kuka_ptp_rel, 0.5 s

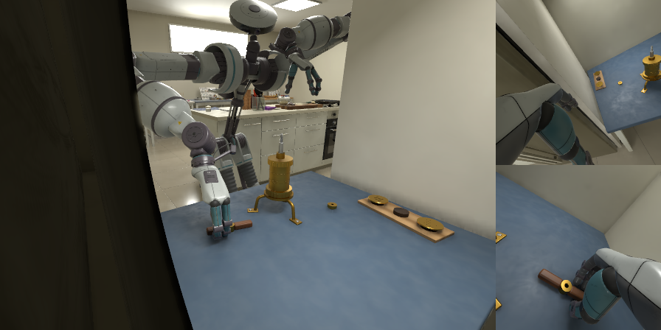R joints -39 91 30 101 46 -40 66, 586 -668 19, 0 0 -100, 89 -46 0, 34, tips 22 30 152, 33 85 154, 9 84 153. L joints 140 28 -94 144 81 -90 116, 415 -26 360, 0 0 -100, -100 0 0, 119, tips 21 13 152, 30 -130 154, 6 -130 154. Torso joints 510. Base. Camera 1041 -1027 398, -65 68 -33, 72 69 1

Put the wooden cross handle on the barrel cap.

R: PTP_REL {A1 0.67, A2 -0.60, A3 0.43, A4 0.43, A5 0.54, A6 -0.97, A7 -1.12}
R: GRIP(1.3)
R: SET_thumb({thumb_x 0.2, thumb_y 5.1, thumb_z -0.6})
R: SET_index({index_x 0.2, index_y -6.2, index_z -0.2})
R: SET_middle({middle_x -0.8, middle_y -6.3, middle_z -0.7})
L: PTP_REL {A1 -0.01, A2 0.13, A3 0.01, A4 0.12, A5 -0.02, A6 0.02, A7 0.01}
